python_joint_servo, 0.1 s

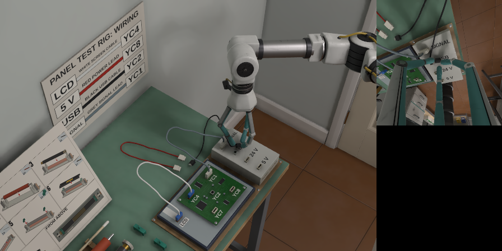R joints 68 54 -68 90 -92 94 5, 504 -237 78, -13 15 -98, -87 -49 4, 17, tips 0 -22 199, 10 6 200, -10 6 200. Torso joints 390. Base. Camera 172 761 1437, 29 -56 -78, -89 -46 0
arm.servo_j([1.182, 0.949, -1.178, 1.578, -1.612, 1.649, 0.080])
arm.gripper.move(0.017)
arm.move_thumb(0.000, -0.022, 0.199)
arm.move_index(0.010, 0.006, 0.200)
arm.move_middle(-0.010, 0.006, 0.200)
torso.move(0.390)
base.move(0.000, 0.000, 0.000)

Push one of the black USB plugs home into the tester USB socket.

arm.servo_j([1.197, 0.949, -1.172, 1.579, -1.603, 1.667, 0.084])
arm.move_index(0.010, 0.005, 0.200)
